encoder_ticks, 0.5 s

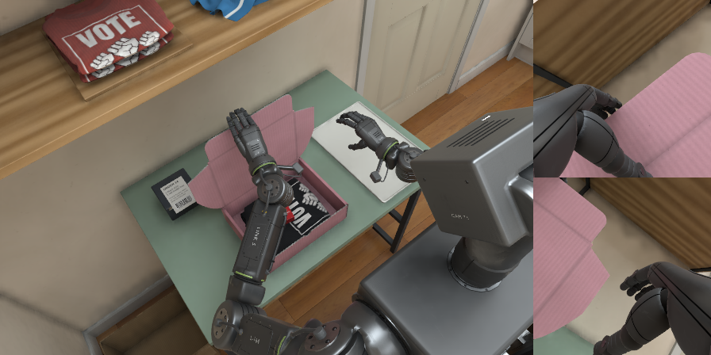R joints 6 56 -37 122 -46 -43 99, 524 -230 1031, 78 11 -62, 62 -2 78, 71, tips 13 -3 105, 17 81 106, 4 80 105, -11 81 103, -24 82 89. L joints 37 20 -51 104 -39 -45 70, 629 15 1141, 86 -18 -47, -46 10 -88, 81, tips 13 11 103, 18 -89 104, 3 -90 105, -11 -90 102, -24 -88 86. Torso joints 822. Base. Camera 26 291 1875, 51 -26 -82, -58 -81 -11
2116,2689,1623,3439,1524,1564,3171,71,13,-3,105,17,81,106,4,80,105,-11,81,103,-24,82,89,2472,2275,1472,3230,1602,1534,2843,81,13,11,103,18,-89,104,3,-90,105,-11,-90,102,-24,-88,86,822,0,0,2048

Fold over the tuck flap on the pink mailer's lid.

2119,2688,1622,3436,1527,1566,3169,71,13,-2,105,17,81,106,4,80,105,-11,81,103,-24,82,89,2399,2289,1465,3283,1537,1523,2864,81,13,10,103,18,-89,104,3,-89,105,-11,-90,102,-24,-88,86,822,0,0,2048
